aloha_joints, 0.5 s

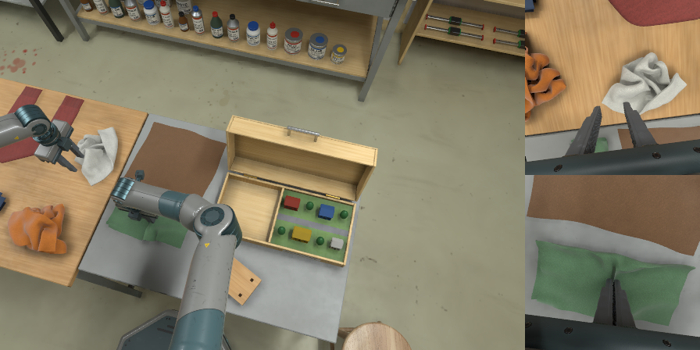R joints 70 -4 -106 74 -107 70 -98, 539 130 17, 0 0 -100, 1 -100 0, 2. L joints 79 52 -98 85 -96 72 -56, 639 410 129, 0 0 -100, 100 0 0, 43. Torso joints 840. Base. Camera 268 -339 1265, 39 10 -92, 25 -97 0
[1.376, 0.915, -1.713, 1.483, -1.667, 1.265, -0.981, 0.33, 1.214, -0.064, -1.858, 1.288, -1.861, 1.230, -1.702, 0.02, 0.840, 0.000, 0.000, 0.000]

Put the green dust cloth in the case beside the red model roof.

[1.376, 0.915, -1.714, 1.484, -1.668, 1.265, -0.981, 0.33, 1.264, -0.047, -1.834, 1.355, -1.833, 1.271, -1.667, 0.02, 0.840, 0.000, 0.000, 0.000]
